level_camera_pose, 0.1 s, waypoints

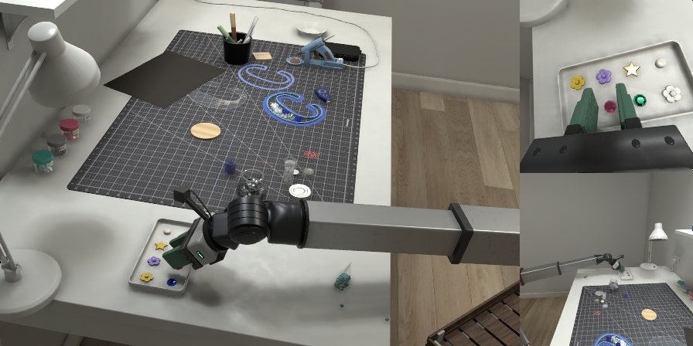R -109 855 912, -73 66 19, 24 0 97, 28. Camera 896, 4 58 81, 100 -6 0
R473714478427566519524500597028

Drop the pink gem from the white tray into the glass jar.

R473717478426565518524500597028
